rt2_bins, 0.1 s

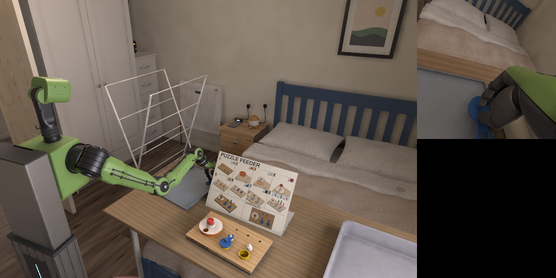R 654 -427 54, 1 1 -100, 73 -68 0, 7, tips 15 36 124, 24 57 125, 6 59 125, -10 41 57. Base. Camera -650 -981 995, 82 36 -44, 39 -92 -2

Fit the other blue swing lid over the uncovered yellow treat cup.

0 113 133 138 128 128 121 255 128 128 128 128 128 128 128 128 128 128 128 128 128 128 128
